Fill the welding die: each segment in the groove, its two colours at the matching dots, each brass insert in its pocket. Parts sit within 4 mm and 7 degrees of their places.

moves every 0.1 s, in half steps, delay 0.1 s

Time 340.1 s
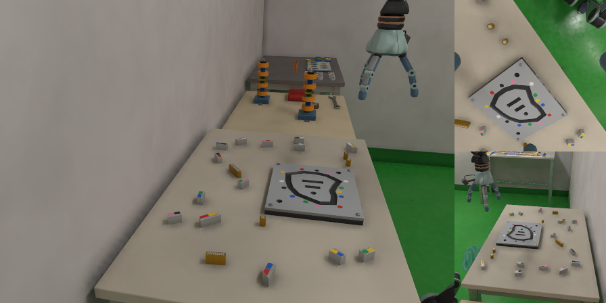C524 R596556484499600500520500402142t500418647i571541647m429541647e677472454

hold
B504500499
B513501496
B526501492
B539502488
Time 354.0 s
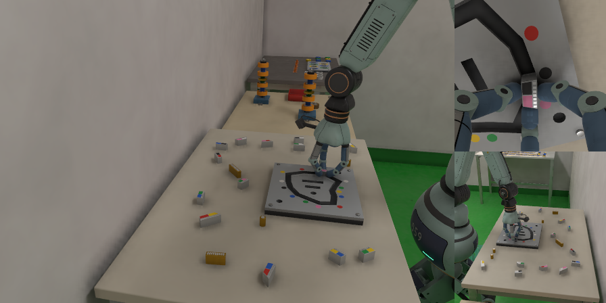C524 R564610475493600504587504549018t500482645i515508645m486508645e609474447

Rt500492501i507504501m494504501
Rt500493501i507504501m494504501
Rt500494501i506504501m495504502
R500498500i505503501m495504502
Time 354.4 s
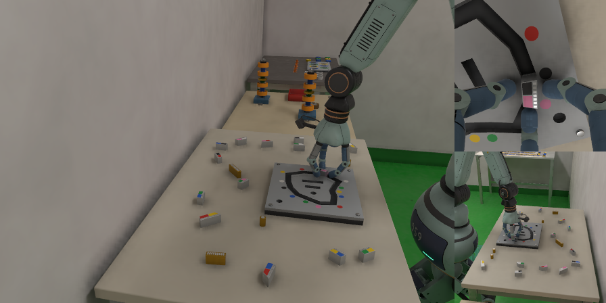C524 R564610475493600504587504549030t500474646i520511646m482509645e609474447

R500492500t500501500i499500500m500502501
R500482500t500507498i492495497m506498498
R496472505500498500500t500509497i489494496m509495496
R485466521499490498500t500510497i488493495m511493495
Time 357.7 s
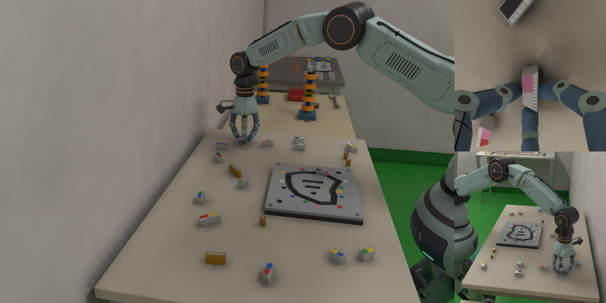C524 R513612541500600500504500600019t500483647i515508647m484509647e574517488

Rt500501499i497499499m502499499
Rt500504498i493496496m506497497
Rt500508496i489494493m510494494
Rt500509495i489493493m511494494
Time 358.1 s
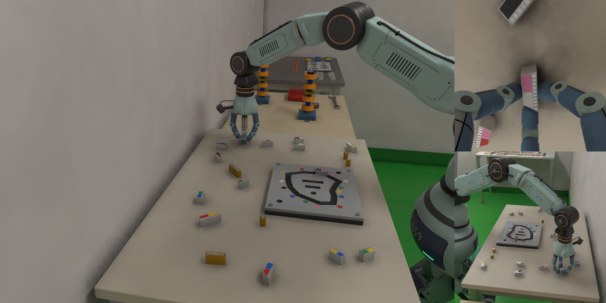C524 R513612541500600500504500600015t500484646i513508646m486508646e574517488

R500496500
R500488500
R502472499i489492493
R504460495500502500500t500508496
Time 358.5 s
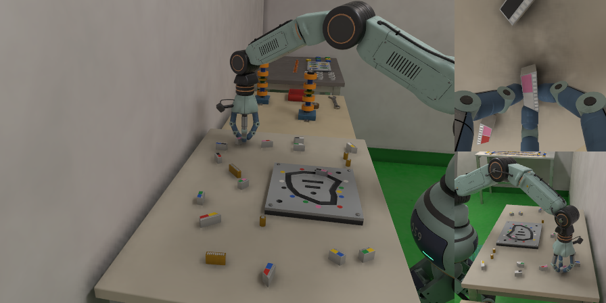C524 R513611541500600500504500600014t500485645i513508646m487507645e574517488

R516454481500512500500i488492493
R529456463500522500500t500509496
R550468436498536501500
R565482415498550501500
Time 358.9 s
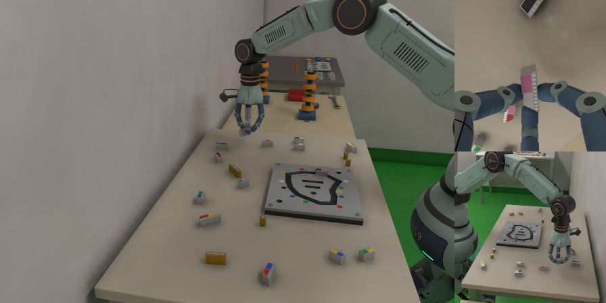C524 R519601534499600500519500598014t500485645i513507646m487507645e580504481

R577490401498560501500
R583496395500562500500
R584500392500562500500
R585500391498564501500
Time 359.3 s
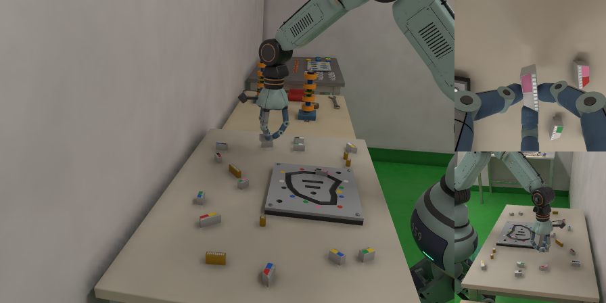C524 R536600512497600501561501580014t500485645i513507646m487507645e592486466

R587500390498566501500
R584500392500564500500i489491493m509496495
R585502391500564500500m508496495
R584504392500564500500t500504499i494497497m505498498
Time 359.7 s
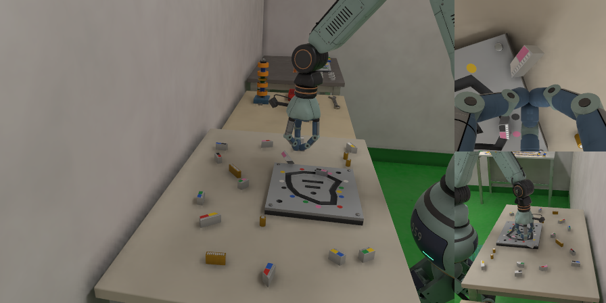C524 R552600491496600502588502547000t500491643i506503642m493503642e603477455

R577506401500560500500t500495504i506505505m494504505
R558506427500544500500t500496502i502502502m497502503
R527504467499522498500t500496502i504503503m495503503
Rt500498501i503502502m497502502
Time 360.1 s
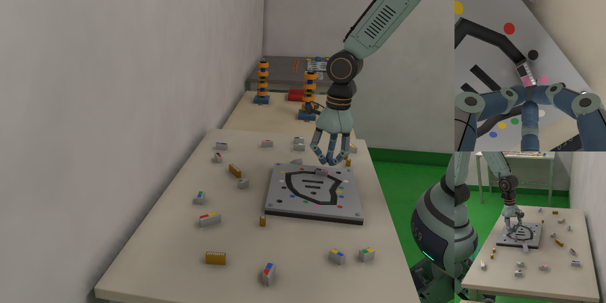C524 R567601473496600505599503511007t500487645i509505645m490506645e617471443

R498502501
Rm499501501
R500500500500500500500t500497500i503502500m498502500
R498498504t500485500i513508500m487507500
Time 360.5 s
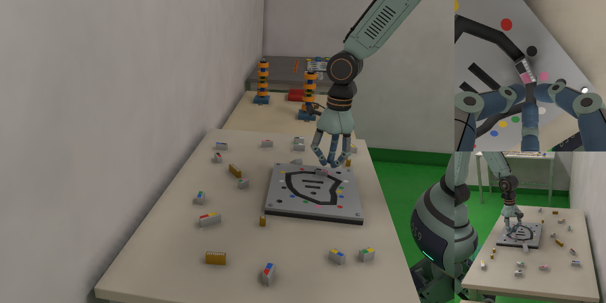C524 R566601473497600504599503511012t500486646i512507647m488507646e617471443

R492498510500502500500t500478500i519511500m481511500
R478496530499506498500
R463496554496510498500
R448498572496512498500
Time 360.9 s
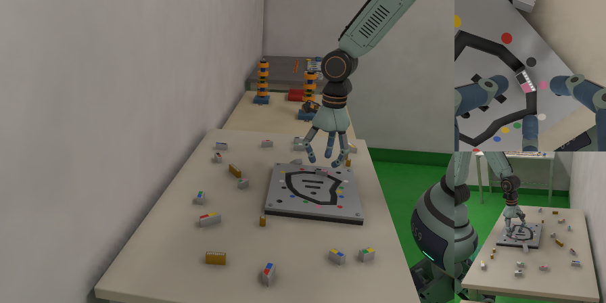C524 R562600479498600503600502507053t500464646i529517647m470517646e613473446

R440498582496514498500
R449500569496512498500
R463502554497508499500
R478502530500504500500
